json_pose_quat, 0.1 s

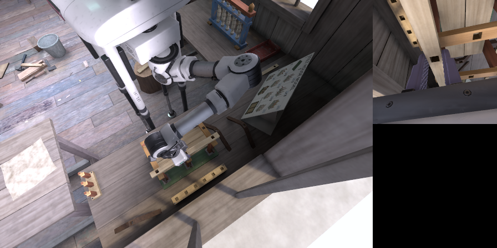R 551 -174 248, 12 33 -94, -98 18 -6, 23. Base. Camera 733 -271 956, -36 25 -90, 66 75 -6
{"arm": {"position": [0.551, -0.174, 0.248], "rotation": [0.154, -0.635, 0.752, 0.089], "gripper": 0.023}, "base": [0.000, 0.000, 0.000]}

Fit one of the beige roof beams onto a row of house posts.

{"arm": {"position": [0.551, -0.174, 0.243], "gripper": 0.000}}
